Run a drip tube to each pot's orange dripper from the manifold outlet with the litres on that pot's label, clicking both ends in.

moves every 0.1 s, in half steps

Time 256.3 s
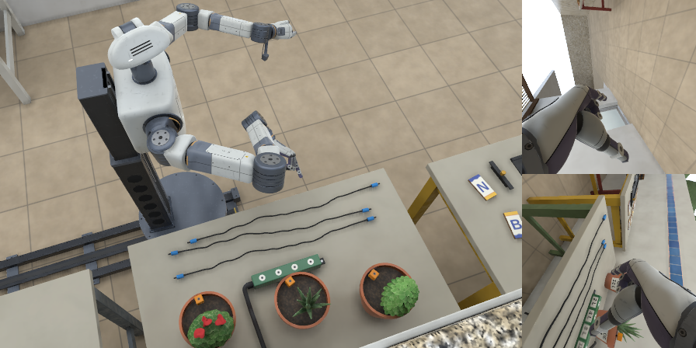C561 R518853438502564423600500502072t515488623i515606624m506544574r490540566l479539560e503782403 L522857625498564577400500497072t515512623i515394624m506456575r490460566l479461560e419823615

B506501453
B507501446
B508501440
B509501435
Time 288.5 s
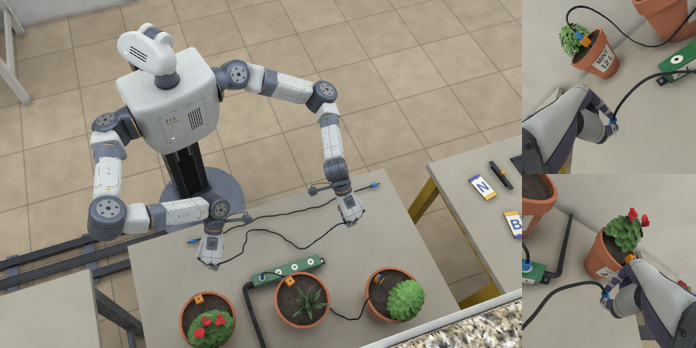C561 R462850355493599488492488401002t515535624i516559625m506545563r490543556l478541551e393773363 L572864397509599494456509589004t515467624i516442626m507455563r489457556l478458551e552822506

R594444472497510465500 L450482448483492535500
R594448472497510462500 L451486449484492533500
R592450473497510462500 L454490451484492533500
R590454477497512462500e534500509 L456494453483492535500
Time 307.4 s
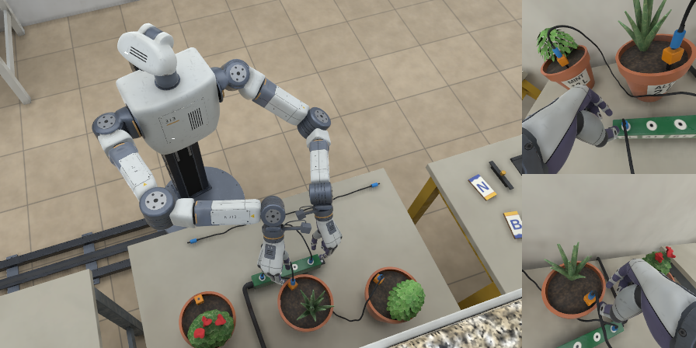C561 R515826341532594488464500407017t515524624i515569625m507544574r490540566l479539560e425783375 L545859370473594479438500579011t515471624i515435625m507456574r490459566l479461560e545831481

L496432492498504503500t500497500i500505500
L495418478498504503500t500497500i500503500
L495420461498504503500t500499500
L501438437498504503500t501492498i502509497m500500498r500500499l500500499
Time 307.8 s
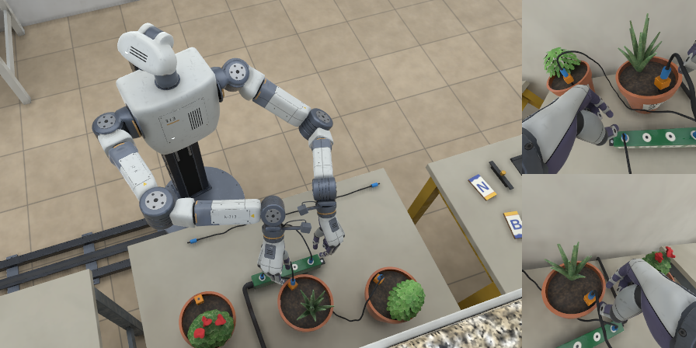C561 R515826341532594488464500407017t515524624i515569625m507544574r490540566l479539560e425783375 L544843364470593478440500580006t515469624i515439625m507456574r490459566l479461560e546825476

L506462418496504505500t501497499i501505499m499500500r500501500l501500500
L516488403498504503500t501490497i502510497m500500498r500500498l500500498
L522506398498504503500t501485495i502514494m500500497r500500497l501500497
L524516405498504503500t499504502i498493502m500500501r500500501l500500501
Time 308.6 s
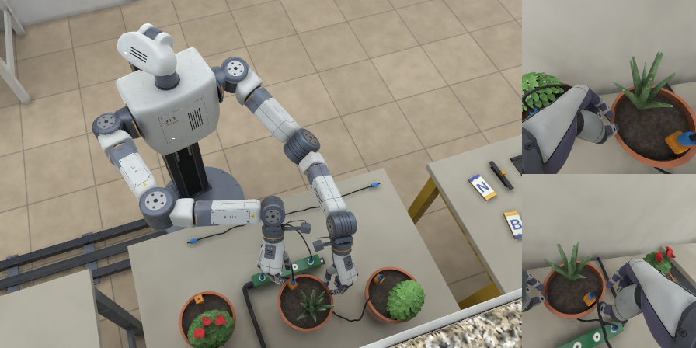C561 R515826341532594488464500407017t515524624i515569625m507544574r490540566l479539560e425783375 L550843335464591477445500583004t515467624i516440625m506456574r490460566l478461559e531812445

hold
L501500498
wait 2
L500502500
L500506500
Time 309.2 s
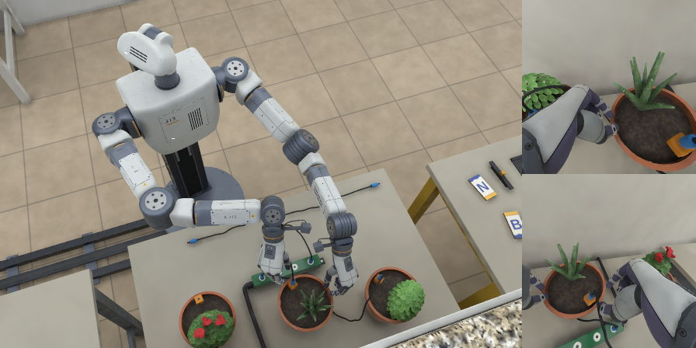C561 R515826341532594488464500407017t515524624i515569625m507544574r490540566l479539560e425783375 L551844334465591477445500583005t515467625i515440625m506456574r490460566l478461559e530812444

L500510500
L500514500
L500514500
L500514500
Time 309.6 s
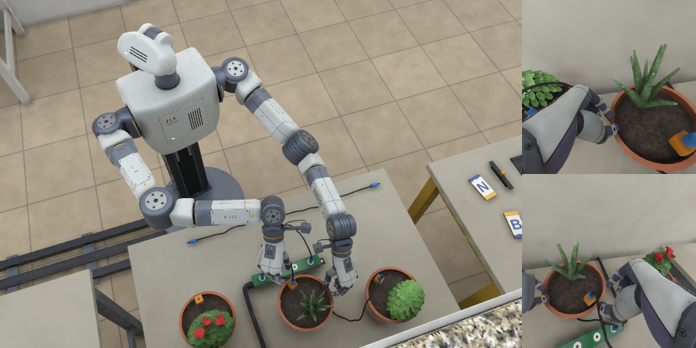C561 R515826341532594488464500407017t515524624i515569625m507544574r490540566l479539560e425783375 L551846334465591477445500583005t515467625i515440625m506456574r490460566l478461559e530813444

L500514500
L500516500
L501520498
L501522498
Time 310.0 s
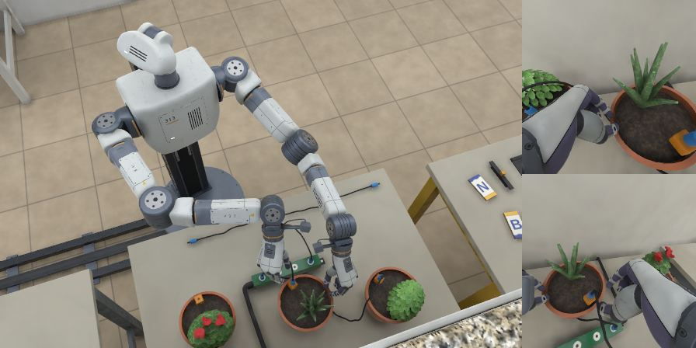C561 R515826341532594487464500407017t515524624i515569625m507544574r490540566l479539560e425783375 L551847334465591476445501583004t516467624i515440625m506456574r490460566l478461559e530813444

hold
Lt498501500
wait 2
Lt497501500
hold
R504506495
R505512494 Lt497501500i500499500
R508516493 Lt496501500
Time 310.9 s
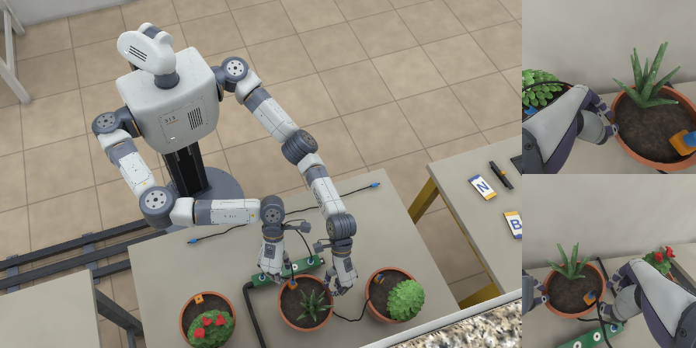C561 R515827341532594487464500407017t515524624i515569625m507544574r490540566l479539560e426784375 L551847334465591476445501583005t516467624i516440625m506456574r490460566l478461559e530813444

R508516493
R507514495 Lt497500500i500501500
R505510494 Lt500491498i502510497m500500498r500500498l500500499
R504506495 Lt501483494i503517493m500500497r500500497l501500497
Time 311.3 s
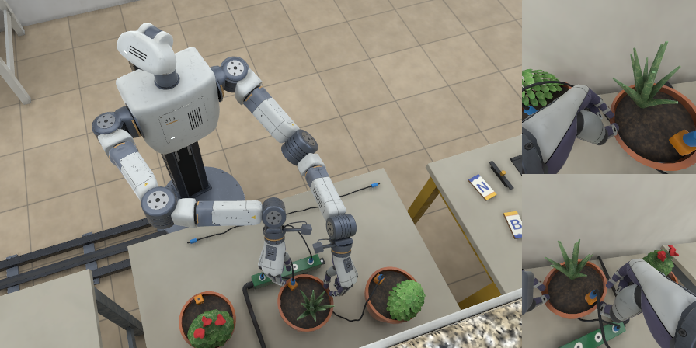C561 R515829340532594487464500407017t515524624i515569625m507544574r490540566l479539560e426785376 L551847334465591476445501583004t516467624i516440625m506456574r490460566l478461559e529813444

Lt499501501i499497501m500500501r500500501l501500500
Lt497508502m500500502r500500502
Lt496510503l500500502
Lt496510503i499492502
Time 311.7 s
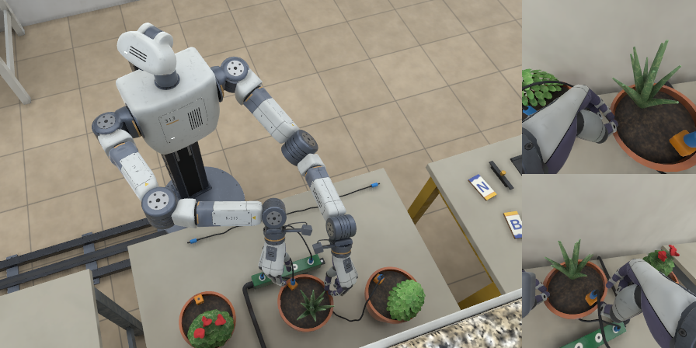C561 R516829340532594487464500407017t515524624i515569625m507544574r490540566l479539560e427785376 L551847334465590476445501583000t517461623i516445624m506456574r490460566l479461559e529813444

Lt496511503i499491502
R502504497 Lt496511503i499492502
R504504495 Lt495512503i499493502
Lt495512502
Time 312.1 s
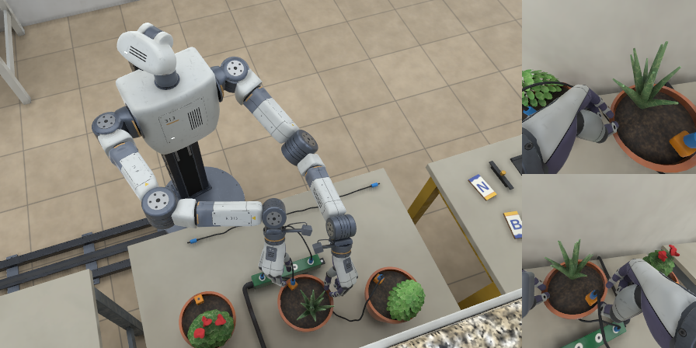C561 R516829340532594487464500407017t515524624i515569625m507544574r490540566l479539560e427785376 L551847334465590476445501583001t517464624i516440625m506456574r490460566l479461560e529813444

Lt495512502i499495501
Lt494512502
Lt494512502
Li499496501
Li499498500
R505504497 Lt494511501
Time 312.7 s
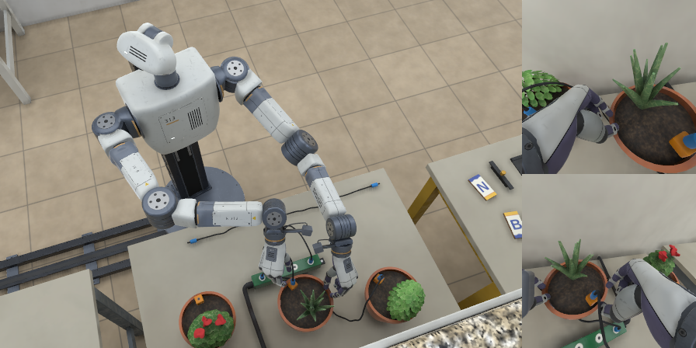C561 R516829340532594487464500407017t515524624i515569625m507544574r490540566l479539560e427785376 L551847334465590476445501583006t516467625i515436626m506456574r490460566l479461560e529813444

R509506495 Li499499500
R513510493 Lt493511501i499500500
R517512491 Li499501500
R520512488
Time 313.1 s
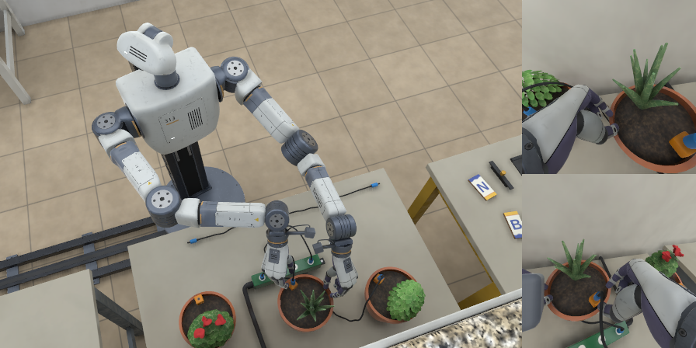C561 R518831339532594488464500407017t515524624i515569625m507544574r490540566l479539560e429786377 L551847334465590476445501583007t516468624i515437626m506456574r490460566l479461560e529813444

R521512489 Li500502500
R517510491
R512508494 Lt493510501i500502499
Li500502499
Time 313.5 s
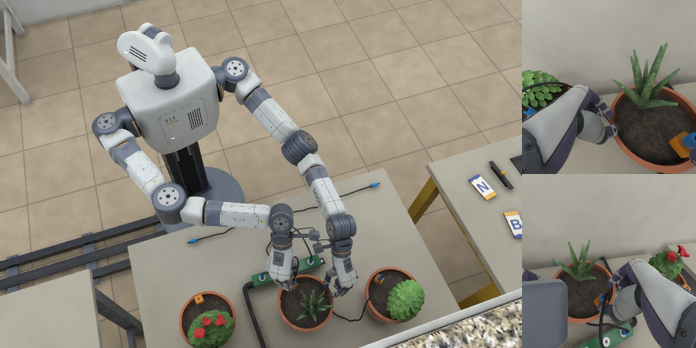C561 R521832337532594488464500407017t515524624i515569625m507544574r490540566l479539560e432787380 L551847334465590476445501583006t516468624i515439625m506456574r490460566l479461560e529813444

hold
hold
R503502500t500505500i500494500
R504502501t500511500i501488500 Lt492510501
R505502504t500511500i501489500
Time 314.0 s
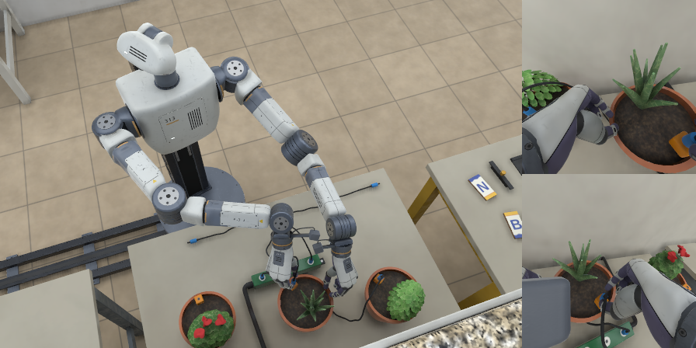C561 R521832338532594487464500407010t515529624i516564626m507544574r490540566l479539560e433787380 L551847334465590476445501583005t516467624i515439625m506456574r490460566l479461560e529813444

Rt501505499i501494498
Rt502516495i503483494m500500498r500500498l500500498
Rt501513496i502486495m500500497r500500497
Rt501509497i501491497m500500497l500500497
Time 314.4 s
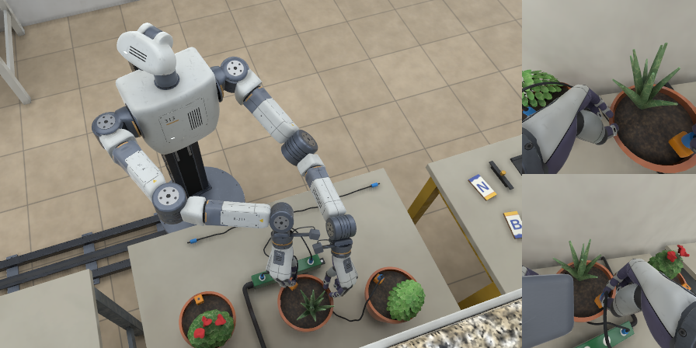C561 R521832338532594487464500407000t516537623i517554624m507544572r490540564l479540558e433787380 L551847334465590476445501583005t515467624i515439625m506456574r490460566l479461560e529813444

R503502500t501510497i501491497m500500497r500500497
Rt501511496i502489496m500500497l500501498
Rt501512496i502488496r500501498
Rt501514495i502486494l500500499
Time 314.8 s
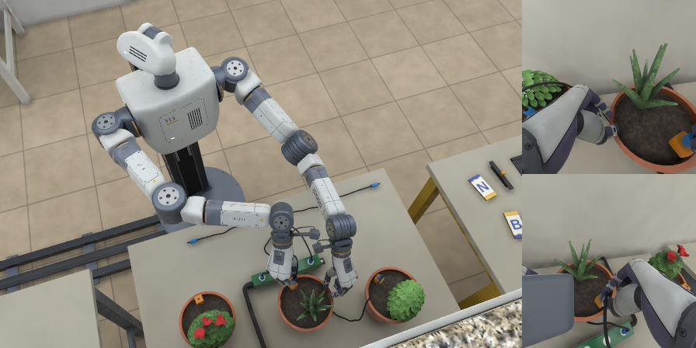C561 R521832338532594487464500407000t516537624i518554625m507544568r490541561l479540555e433787380 L551847334465590476445501583005t515467624i515439625m506456574r490460566l479461560e529813444

R502504497t501515495i502485494m500500499l500500499
R502506494t501517494i502484493r499500499
R501506493t501518493i502483492m500500499r499501498l500500499
R501510493t501519493i502482492m500500498l500500499
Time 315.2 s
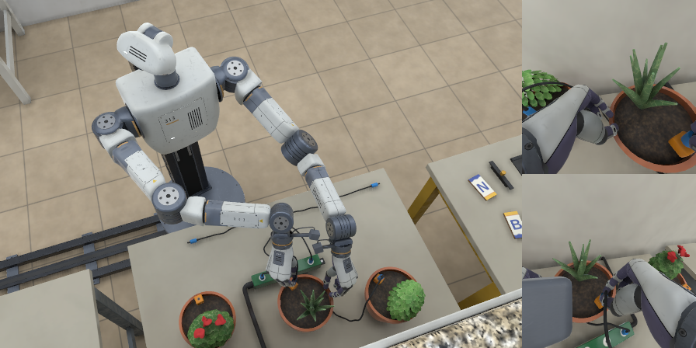C561 R521832338532594487464500407000t517537624i518554625m507544567r490542560l478540554e433787380 L551847334465590476445501583005t515467624i515439625m506456574r490460566l479461560e529813444

R499514494t501520492i502481491r500501498l501501498 Lt492509502
R499516494t502521492i503480491m500500498e498500499
R501518496t502522491i504479490m500501498r500501498l500501498
Rt502520492i504480491m500501498 Lt492510501
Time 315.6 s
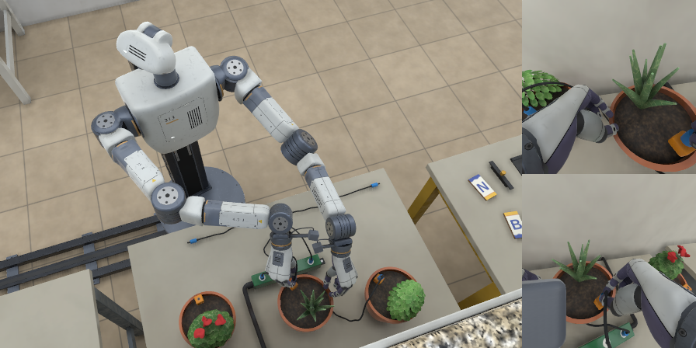C561 R521832337532594487464499407000t516538624i518554625m507544565r490542558l479541552e432787380 L550846334465590476445501583005t515467625i515439625m506456574r490460566l479461560e529813444

R502518497t501519493i502482492m500501498r500501498
Rt502518493i503483492l500500499
Rt501517494i502484493
Rt499516494
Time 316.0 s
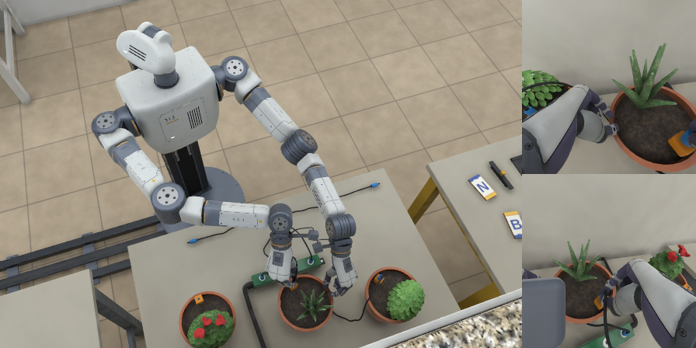C561 R521832337533594487464500407000t516538624i517554625m507545563r490543556l478542551e432787380 L550846334465590476445501583005t515467625i515439625m506456574r490460566l479461560e529813444

hold
Lt493510500
hold
hold
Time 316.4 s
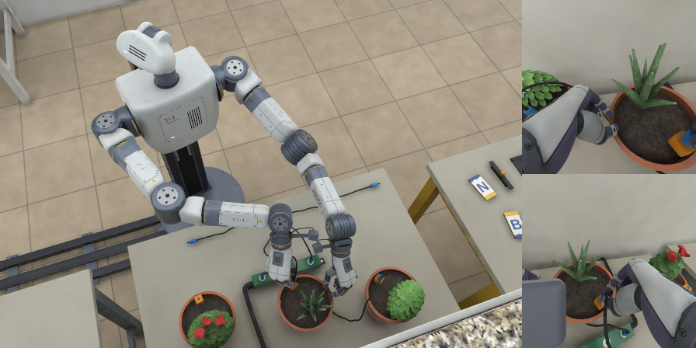C561 R521832337533594487464500407000t515538624i516554625m507545563r490543556l478542551e432787380 L550847334465590476445501583005t515467624i515439625m506456574r490460566l479461560e529813444

R502524497
R502530497
R502536497
R504540498t502518493i503483493
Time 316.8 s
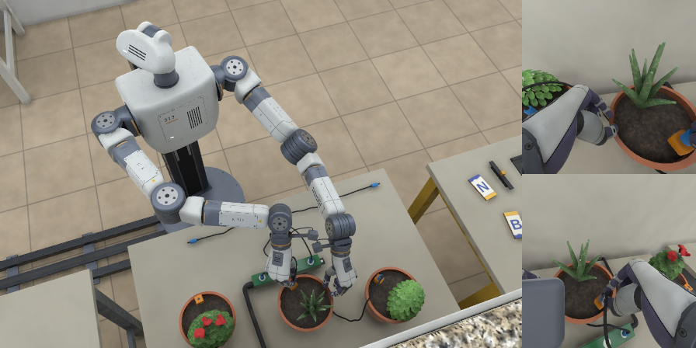C561 R521833337533593486464499407000t515538624i516554625m507545563r490543556l478542551e432787380 L550846334465590476445501583006t514468624i515439625m506456574r490460566l479461560e529813444

R505540497t502519493i504482492
Rt502520492i504481491 Lt495508501
R504532495
R502530494 Lt495507501
R503520492t502522491i504479490
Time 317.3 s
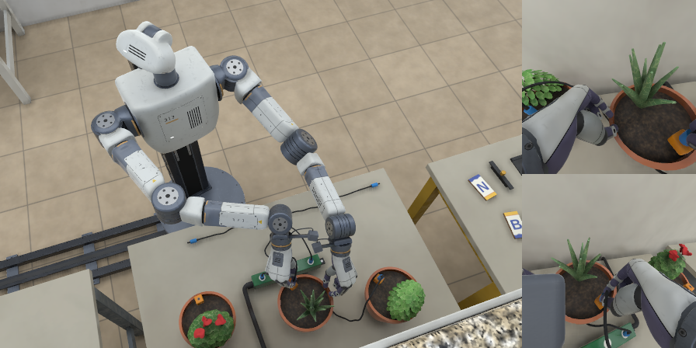C561 R521834337533593486464499407000t515538624i516554624m507545563r490543556l478542551e432788380 L550847334465590476445501583006t514468624i515439625m506456574r490460566l479461560e529813444

R505510491t502523490i504478489 Lt495506501
R506508492
hold
Ri503478490 Lt496505501
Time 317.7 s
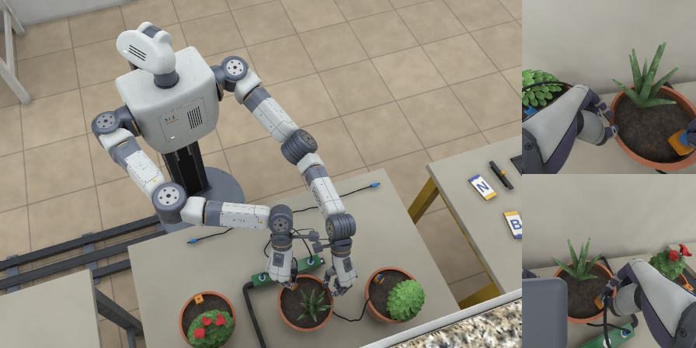C561 R521834337532594487464500407000t516538624i517554625m507545563r490543556l478542551e433788380 L550847334465590476445501583006t514469624i515439625m506456574r490460566l479461560e529813444

Rt502522491i503479490 Lt496504501
Rt502521492i503480491
R502508494t502518493i503483492 L504520498
Rt502516494i503485494 L504518498t496503501
R504506495t501513495i502487495l500500501 L502512497
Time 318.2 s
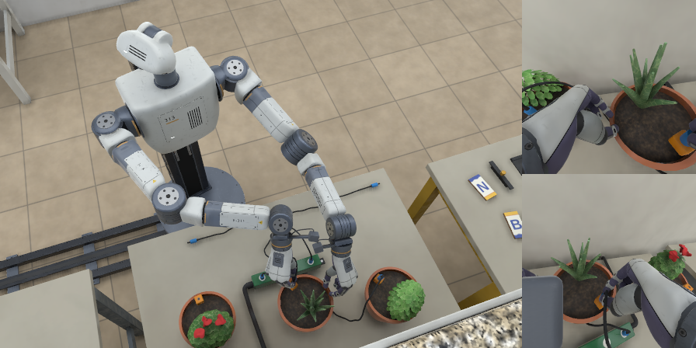C561 R521834337532594487464500407000t516537624i518554625m507545563r490543556l478542551e433788380 L551846334465591476445500583007t515469625i515439625m506456574r490460566l479461560e529813444

R504502495t499503498i499498498m500499504r500500503l501498502 L501504498t496502501
R502500497t499491500i498511500m500500507r500496506l501499504 L503492500t496502501
R498496499t500487501i498515501m500499509r500497508l501499505 L504478501
R492488504t500487501i498514501l500499504 L507466508501500496500t500508500i499492500
